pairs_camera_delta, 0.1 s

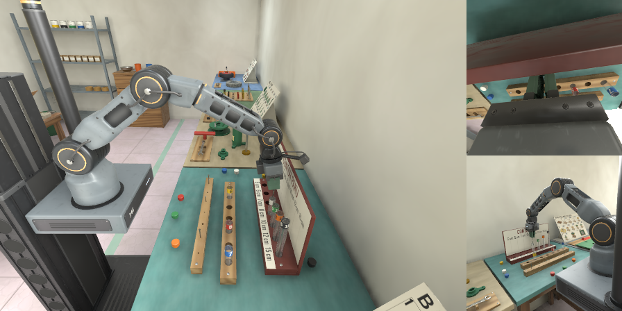R 135 97 735, 16 86 48, 1 49 -87, 6. Base. Camera 1388, 2 -87 -50

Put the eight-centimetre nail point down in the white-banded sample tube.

position x=-3 y=+30 z=+19 rotation rx=-1.7 ry=+0.6 rz=-1.1 grip=-3 | base forward=+0 left=+0 turn_left=+0.0
